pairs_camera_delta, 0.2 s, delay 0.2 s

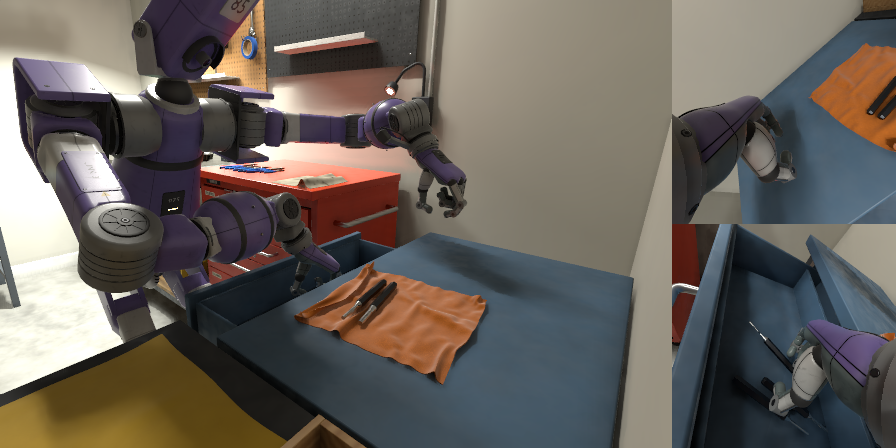R -44 163 807, -12 96 24, 94 3 35, 29, tips 16 16 108, 16 76 108, 6 44 74, -10 40 66. L 211 -15 746, -1 96 28, -66 -22 72, 15, tips 17 -25 106, 17 -68 108, 7 -44 75, -10 -40 66. Base. Camera 1156, 1 -96 -28

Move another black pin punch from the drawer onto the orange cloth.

R: position x=+33 y=-4 z=+12 rotation rx=+1.3 ry=+13.3 rz=-2.0 grip=-11 thumb thumb_x=+0 thumb_y=+7 thumb_z=-2 index index_x=+0 index_y=-5 index_z=-2 middle middle_x=+0 middle_y=-1 middle_z=+0 ring ring_x=+0 ring_y=+0 ring_z=-1 | L: position x=+0 y=+0 z=+0 grip=+1 thumb thumb_x=+0 thumb_y=+0 thumb_z=+0 index index_x=+0 index_y=+0 index_z=+0 middle middle_x=+0 middle_y=+0 middle_z=+0 ring ring_x=+0 ring_y=+0 ring_z=+0 | base forward=+0 left=+0 turn_left=+0.0
